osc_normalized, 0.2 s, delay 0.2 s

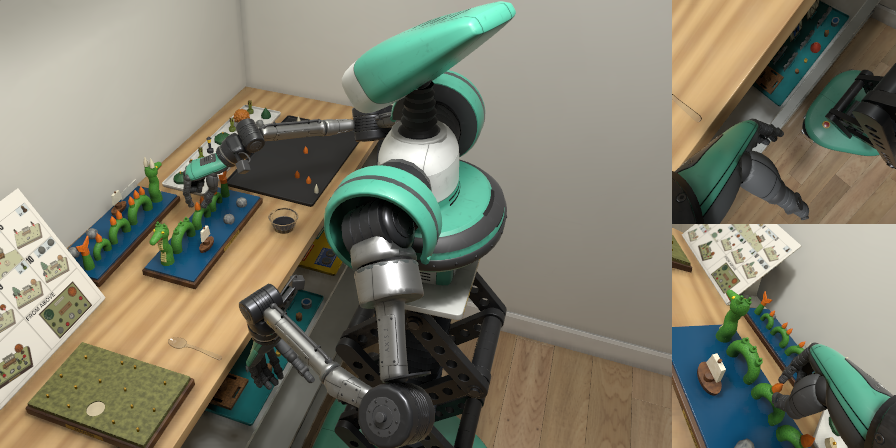R 572 -53 89, 18 11 -98, 85 49 21, 6, tips 15 31 125, 15 61 126, 7 44 66, -10 41 59, -22 40 53. L 181 268 -28, -61 10 -78, -74 26 61, 96, tips 15 12 123, 21 -106 124, 4 -106 125, -13 -107 122, -28 -104 102. Base. Camera -190 1032 1035, 27 -74 -62, -94 -35 1

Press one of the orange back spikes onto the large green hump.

[-0.001, -0.002, 0.047, 0.000, 0.000, 0.007, 0.79, 0.000, 0.000, 0.000, 0.000, 0.000, 0.000, -0.003, 0.001, 0.007, 0.000, -0.002, 0.009, -0.002, -0.001, 0.009, 0.000, 0.000, 0.000, 0.000, 0.000, 0.000, -1.00, 0.000, 0.000, 0.000, 0.000, 0.000, 0.000, 0.000, 0.000, 0.000, 0.000, 0.000, 0.000, 0.000, 0.000, 0.000, 0.000, 0.000, 0.000]
